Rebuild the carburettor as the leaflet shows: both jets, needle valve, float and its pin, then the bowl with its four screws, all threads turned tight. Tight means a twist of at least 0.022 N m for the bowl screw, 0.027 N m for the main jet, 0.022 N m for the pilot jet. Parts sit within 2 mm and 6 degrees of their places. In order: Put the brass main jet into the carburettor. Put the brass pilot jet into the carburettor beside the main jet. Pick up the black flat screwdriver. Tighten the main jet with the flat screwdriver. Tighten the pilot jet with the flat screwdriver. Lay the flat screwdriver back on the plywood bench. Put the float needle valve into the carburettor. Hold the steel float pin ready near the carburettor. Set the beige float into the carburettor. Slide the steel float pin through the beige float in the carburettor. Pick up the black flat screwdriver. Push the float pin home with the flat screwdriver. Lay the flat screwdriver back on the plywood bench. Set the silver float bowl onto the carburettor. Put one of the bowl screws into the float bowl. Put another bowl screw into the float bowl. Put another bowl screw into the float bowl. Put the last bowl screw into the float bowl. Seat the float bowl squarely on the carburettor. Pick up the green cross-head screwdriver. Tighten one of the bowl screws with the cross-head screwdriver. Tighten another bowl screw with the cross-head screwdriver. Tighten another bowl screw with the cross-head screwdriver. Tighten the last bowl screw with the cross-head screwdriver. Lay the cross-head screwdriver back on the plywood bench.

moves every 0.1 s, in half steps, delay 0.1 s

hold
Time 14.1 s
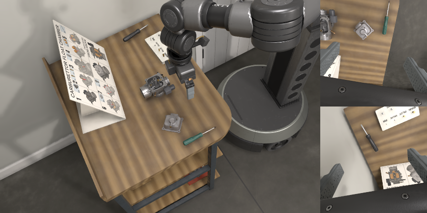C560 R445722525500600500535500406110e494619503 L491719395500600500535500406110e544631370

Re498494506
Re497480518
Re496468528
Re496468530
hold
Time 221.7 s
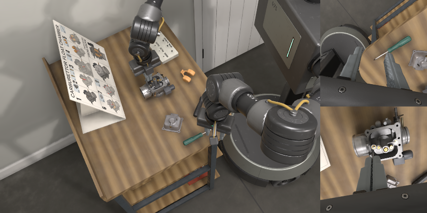C560 R455771437500600501589500546001e483683488 L515761366500600500408500539038e547664321

R553466440458486462500e491510539 L474500532526554535500
R569454421446480452500 L469500539528568550500
R579442409433478445500 L463498546528578562500
R584434403423478442500 L461494548526580572500e565584420
R579434409422480445500 L459492549520578581500
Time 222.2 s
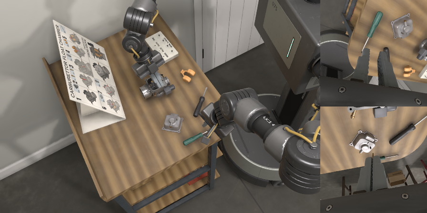C560 R472759417541581458578492562001e480692499 L507760376468589532453456577015e559678304

R569438421430484451500 L461490550513572588500
R554450439444490463500 L465490549508564591500
R536464456460494475500 L466488545503556594500
R521478475476496486500e499538504 L468486541499546597500e545628474
R508490489489498492500e500516498 L469484539496538601500e531626487
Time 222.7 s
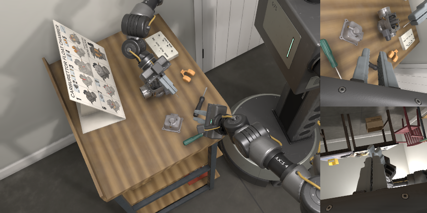C560 R483748403563544436571500570001e478709503 L498758388439550561536449578015e571706292

L469484537494528603500e516626503
L472484534493520598500e504620513
L477488526493510584500e493598519
L484490522495506564500
R502500502 L492494513497502538500
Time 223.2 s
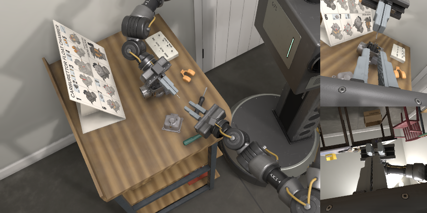C560 R484748403564543436571500570001e478710503 L492755395429505570570495571015e572730295

hold
hold
R500500500
hold
hold
L487490514
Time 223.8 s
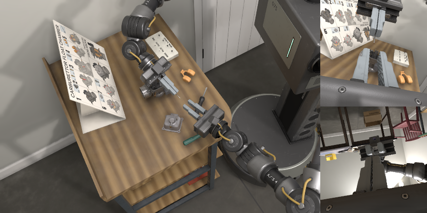C560 R484748403564543436571500571001e478710504 L492755395429500571571500571015e571733296

L473482526
L468478531500500502500
L473484526
L485490516
hold
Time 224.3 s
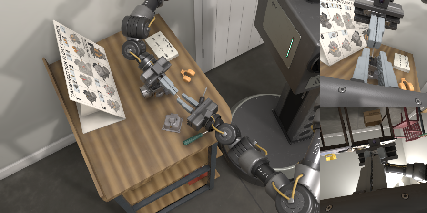C560 R484748403564543436571500570001e478710504 L486751401429500571571500571015e564733299

L500500500
L500500500500500500485
hold
hold
hold
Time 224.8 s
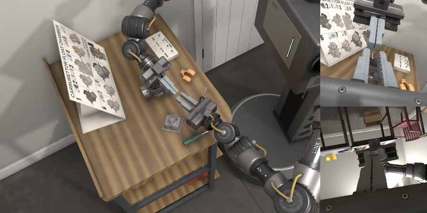C560 R484748403564543436571500571001e478710504 L486751401429500570570500571002e564733299

hold
hold
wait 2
R500500500500500500512
hold
hold
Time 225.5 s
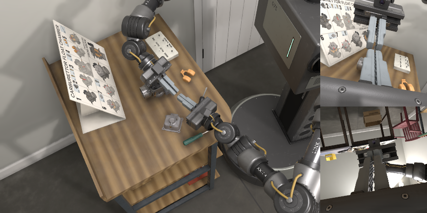C560 R484748403564543436571500571013e478710503 L486751401429500571571500571001e564733299

hold
R495496505
R485490516
R478486522
R475484526
R480488519
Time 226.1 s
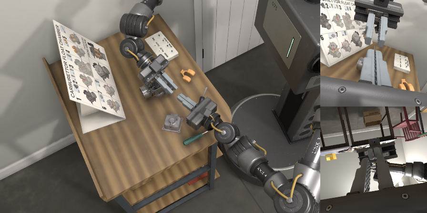C560 R481747406564543436571500571013e478708504 L486751401429500571571500571001e564733299

R490494510
hold
hold
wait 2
R507516518506500511540
R515536539514498523540
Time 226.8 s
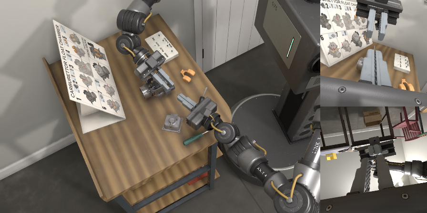C560 R479745408564543436571500571013e478706506 L486751401429500571571500571001e564733299

R524562567526496537540
R530578585534492547540
R533590599541490556539
R534592606542488558500
R535592610546486559500
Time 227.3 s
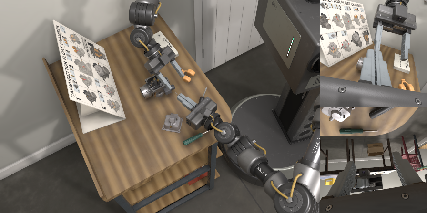C560 R486763426545577454566506575077e480698518 L486751401429500571571500571001e564733299

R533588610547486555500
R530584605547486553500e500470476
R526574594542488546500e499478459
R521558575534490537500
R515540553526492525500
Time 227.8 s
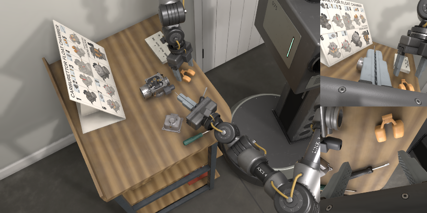C560 R493783452508599491555503584080e480692513 L486751401429500571571500571001e564733299

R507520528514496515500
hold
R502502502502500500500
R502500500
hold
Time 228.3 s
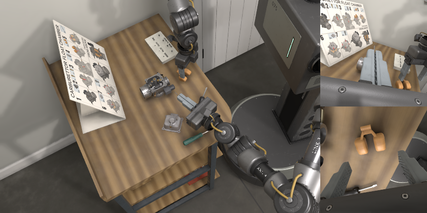C560 R495787457500600500553500585080e480692510 L486751401429500571571500571001e564733299

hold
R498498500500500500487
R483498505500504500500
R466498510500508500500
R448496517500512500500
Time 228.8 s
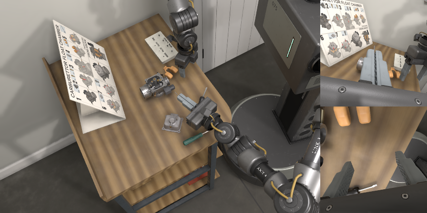C560 R493787457500600500554500584067e480692511 L486751401429500571571500571001e564733299

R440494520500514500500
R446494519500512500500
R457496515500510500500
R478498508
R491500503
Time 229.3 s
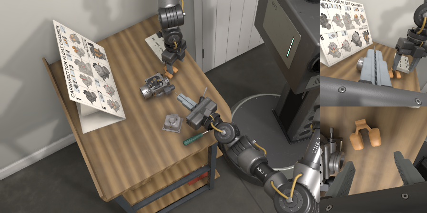C560 R481786461500600500562500579067e480692517 L486751401429500571571500571001e564733299

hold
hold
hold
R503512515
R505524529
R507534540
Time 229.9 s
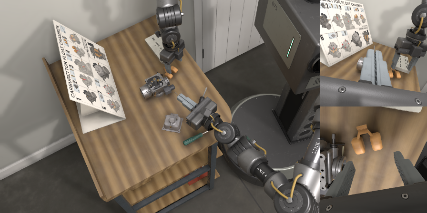C560 R481787463500600500562500579067e480693517 L486751401429500571571500571001e564733299

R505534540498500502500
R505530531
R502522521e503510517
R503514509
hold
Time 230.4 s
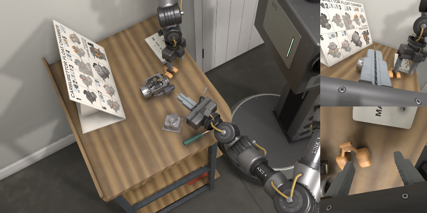C560 R482795470500600499562501579067e481698525 L486751401429500571571500571001e564733299

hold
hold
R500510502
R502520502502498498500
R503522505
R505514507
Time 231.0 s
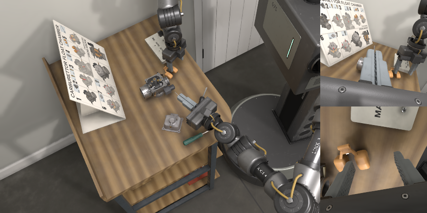C560 R482797471500600500561500579067e480700524 L486751401429500571571500571001e564733299

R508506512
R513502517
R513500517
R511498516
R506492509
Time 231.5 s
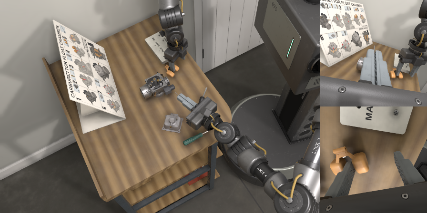C560 R484798474500600500561500579067e481701528 L486751401429500571571500571001e564733299

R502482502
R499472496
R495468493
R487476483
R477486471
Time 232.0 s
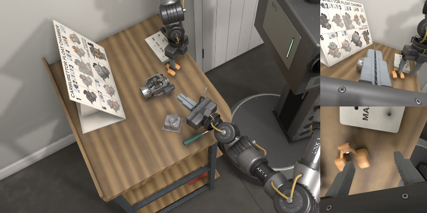C560 R484793474500600500561500579067e481697528 L486751401429500571571500571001e564733299

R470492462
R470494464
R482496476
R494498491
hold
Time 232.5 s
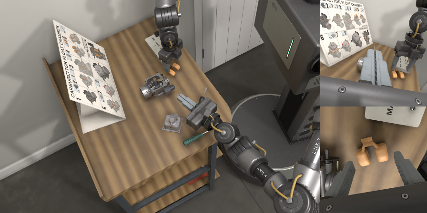C560 R478791467500600500561499579067e480696521 L486751401429500571571500571001e564733299

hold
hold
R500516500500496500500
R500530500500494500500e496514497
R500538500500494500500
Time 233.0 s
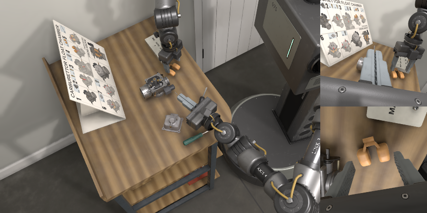C560 R478794467500600500559499580067e480698521 L486751401429500571571500571001e564733299

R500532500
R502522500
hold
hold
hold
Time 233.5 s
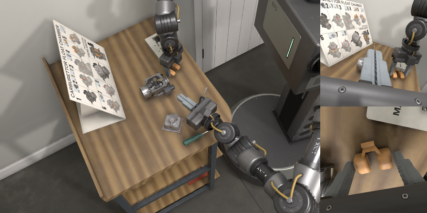C560 R478798467500600500558500581067e480701520 L486751401429500571571500571001e564733299

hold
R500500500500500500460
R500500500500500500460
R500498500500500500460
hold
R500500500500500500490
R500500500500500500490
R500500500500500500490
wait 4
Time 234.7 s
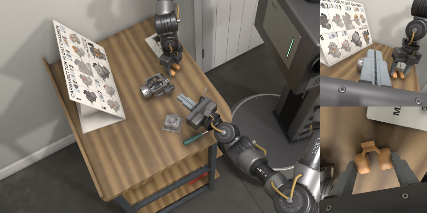C560 R478798467500600500558500581058e480701520 L486751401429500571571500571001e564733299

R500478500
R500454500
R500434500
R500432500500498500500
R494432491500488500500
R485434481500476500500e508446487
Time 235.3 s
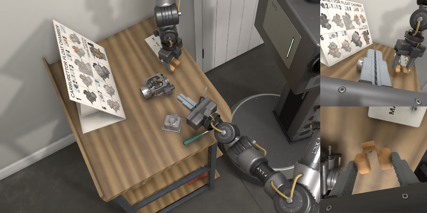C560 R478788466500600500558500581058e481694522 L486751401429500571571500571001e564733299

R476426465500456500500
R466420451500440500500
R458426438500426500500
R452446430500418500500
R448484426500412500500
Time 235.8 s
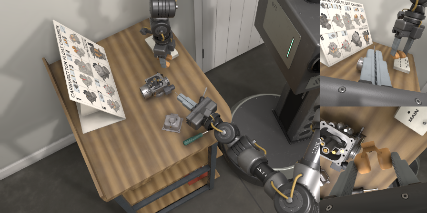C560 R472770457500600500522500597058e483680514 L486751401429500571571500571001e564733299

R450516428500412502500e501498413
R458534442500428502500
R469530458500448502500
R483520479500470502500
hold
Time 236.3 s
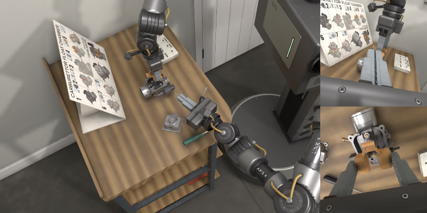C560 R460772441500600500457500590058e483680494 L486751401429500571571500571001e564733299

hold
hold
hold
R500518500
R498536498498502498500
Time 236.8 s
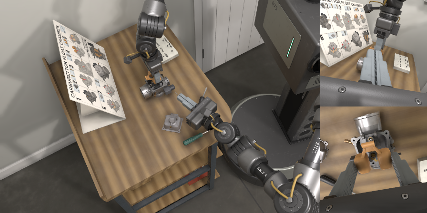C560 R460773441499600500455500589058e483680494 L486751401429500571571500571001e564733299

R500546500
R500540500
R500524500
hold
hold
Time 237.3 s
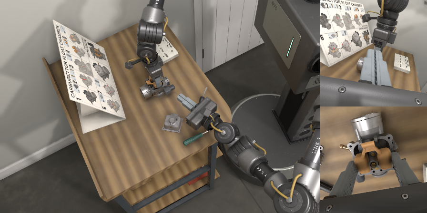C560 R460781441501600499455501590058e482686493 L486751401429500571571500571001e564733299

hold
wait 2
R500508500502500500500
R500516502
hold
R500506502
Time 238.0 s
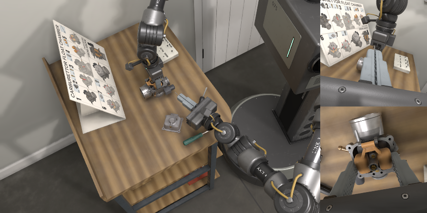C560 R460783441500600500455500589058e481687493 L486751401429500571571500571001e564733299

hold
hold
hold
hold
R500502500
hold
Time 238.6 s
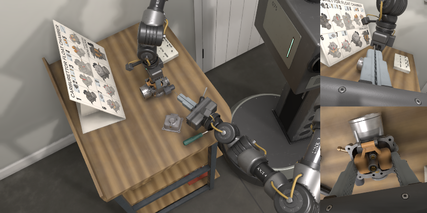C560 R460783441500600500455500590058e481688493 L486751401429500571571500571001e564733299

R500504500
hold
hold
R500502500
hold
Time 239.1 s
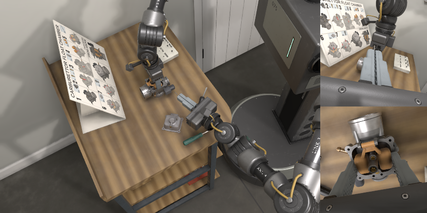C560 R460784441500600500455500590058e481688493 L486751401429500571571500571001e564733299

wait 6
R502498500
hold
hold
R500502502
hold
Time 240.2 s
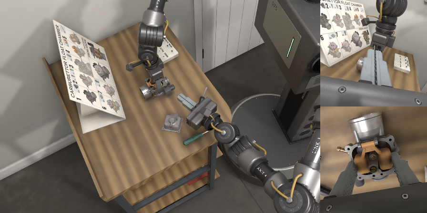C560 R460784441500600500455500589058e481688493 L486751401429500571571500571001e564733299

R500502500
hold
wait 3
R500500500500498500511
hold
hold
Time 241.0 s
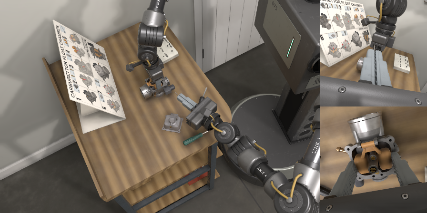C560 R460784441500600500455500589064e481688492 L486751401429500571571500571001e564733299

hold
R500498500
R500486500
R500472500
R502464500
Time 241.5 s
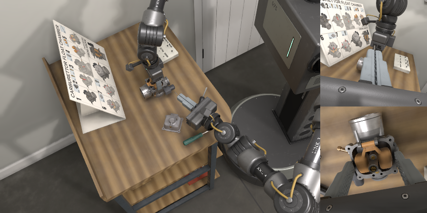C560 R460782441500600500455500589069e482687493 L486751401429500571571500571001e564733299

R502466500
hold
R500492502
hold
hold
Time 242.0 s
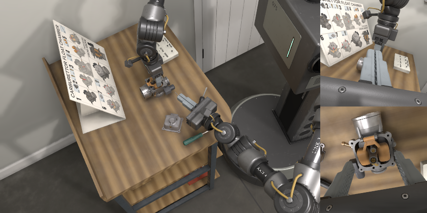C560 R460777441500600500455500589069e482684493 L486751401429500571571500571001e564733299

R500500500
R500502500500500500516 L493508507496502497500
R500506498 L474524518489506492500
R498508498 L453544536482514487500
R498506500 L432564553473520481500
L420576563468526476500e393454566
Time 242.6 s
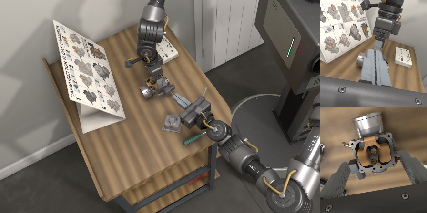C560 R460778441500600500455500589085e482684493 L480756406434510575575502566001e558731302

L413580568466530474500e384448583
L422576561472530477500
L436564553479524482500
R500498500500500502500 L456552543486516487500
L471540537
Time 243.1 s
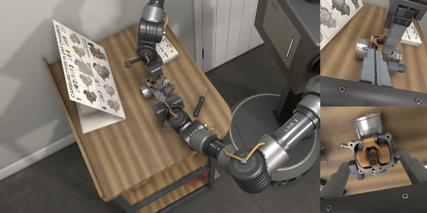C560 R460779441500600500455500589085e482685493 L460775422457538582589500546001e532723324

L483530527
L493516517
hold
hold
hold
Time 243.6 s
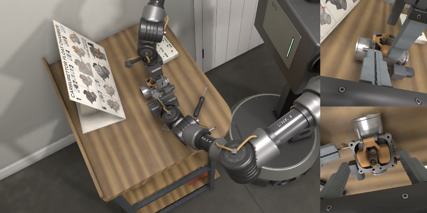C560 R460778441499600500455500589085e482684493 L458779426458539582589499546001e529725328

hold
R502518500500500498500 L497508506
R502534500 L494516509498500502500
R502540500 L496516509
R500530500
